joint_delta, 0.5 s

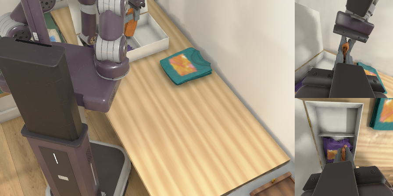R joints -5 27 34 75 0 44 41, 499 -154 206, -1 0 -100, -60 -80 1, 12. L joints -39 55 25 106 3 -96 8, 472 -133 228, 80 -59 0, -59 -80 14, 9. Torso joints 773. Base. Camera -839 -555 1313, 61 16 -78, 25 -97 0

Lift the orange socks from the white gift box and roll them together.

R501496503504501494499535 L500500500500501501501495 B500500500
